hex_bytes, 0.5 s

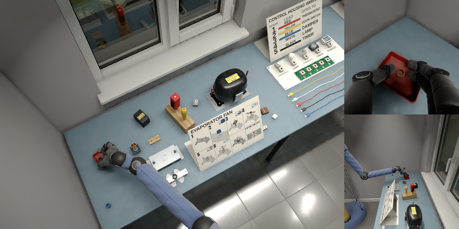R -456 1599 556, -54 76 37, 44 -12 89, 29, tips 0 -26 177, 15 24 178, -15 26 178. Base. Camera 1642, -4 89 45, 100 4 0

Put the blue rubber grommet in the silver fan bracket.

71C4A250C81784375BCF0800800800800800800800800800800800800
